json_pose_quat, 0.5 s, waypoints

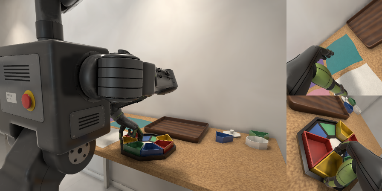R 407 9 37, -1 -1 -100, 63 -78 0, 68, tips 16 6 124, 24 89 125, 6 89 125, -10 43 56, -22 42 51. L 546 198 210, 0 0 -100, -100 0 0, 96, tips 15 12 123, 21 -106 124, 4 -106 125, -13 -107 122, -28 -104 102. Base. Camera -263 -453 386, 86 49 -14, 50 -87 1
{"right": {"position": [0.407, 0.009, 0.037], "rotation": [0.002, 0.942, 0.334, -0.008], "gripper": 0.068, "thumb": [0.016, 0.006, 0.124], "index": [0.024, 0.089, 0.125], "middle": [0.006, 0.089, 0.125], "ring": [-0.010, 0.043, 0.056], "little": [-0.022, 0.042, 0.051]}, "left": {"position": [0.546, 0.198, 0.210], "rotation": [0.001, 0.707, -0.707, -0.001], "gripper": 0.096, "thumb": [0.015, 0.012, 0.123], "index": [0.021, -0.106, 0.124], "middle": [0.004, -0.106, 0.125], "ring": [-0.013, -0.107, 0.122], "little": [-0.028, -0.104, 0.102]}, "base": [0.000, 0.000, 0.000]}

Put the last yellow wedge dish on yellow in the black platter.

{"right": {"rotation": [0.002, 0.942, 0.335, -0.009], "gripper": 0.087, "thumb": [0.015, -0.004, 0.124], "index": [0.024, 0.098, 0.125], "middle": [0.006, 0.098, 0.125], "ring": [-0.010, 0.042, 0.058], "little": [-0.021, 0.040, 0.054]}}
